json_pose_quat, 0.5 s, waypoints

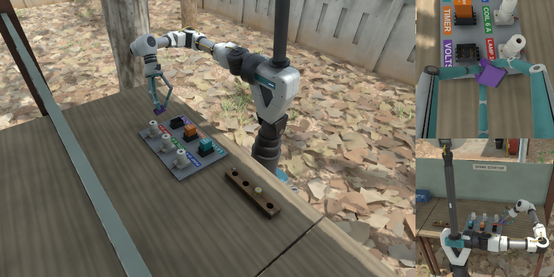R 464 -296 96, 13 55 -82, 85 -49 -19, 30, tips 0 -12 195, 23 9 199, -24 9 199. Base. Camera 897 639 775, -45 -60 -65, -80 60 1
{"arm": {"position": [0.464, -0.296, 0.096], "rotation": [0.221, -0.841, -0.452, -0.197], "gripper": 0.030, "thumb": [0.000, -0.012, 0.195], "index": [0.023, 0.009, 0.199], "middle": [-0.024, 0.009, 0.199]}, "base": [0.000, 0.000, 0.000]}

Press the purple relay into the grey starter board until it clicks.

{"arm": {"position": [0.440, -0.256, 0.114], "rotation": [0.471, -0.855, -0.178, -0.128], "gripper": 0.033, "thumb": [0.000, 0.010, 0.186], "index": [-0.027, -0.012, 0.174], "middle": [0.027, -0.011, 0.174]}}
